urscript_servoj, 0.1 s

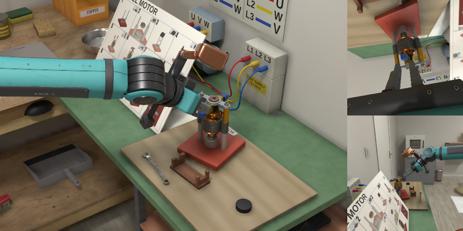R joints 15 -15 113 39 45 -53, 645 -49 178, 72 27 -64, -35 94 0, 19. Camera 175 -961 853, 33 76 -56, 92 -40 0
servoj([0.2532, -0.2694, 1.9648, 0.6751, 0.7839, -0.9326])
rq_move(211)

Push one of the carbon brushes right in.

servoj([0.1787, -0.2915, 1.9645, 0.4266, 0.6514, -0.5655])
